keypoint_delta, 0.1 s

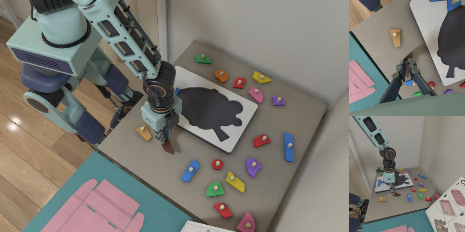R -33 810 418, 0 100 0, 72 0 69, 10. Base. Camera 1634, 0 86 52, 100 0 0

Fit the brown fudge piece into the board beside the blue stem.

R512492533503500512493500492 B500500500
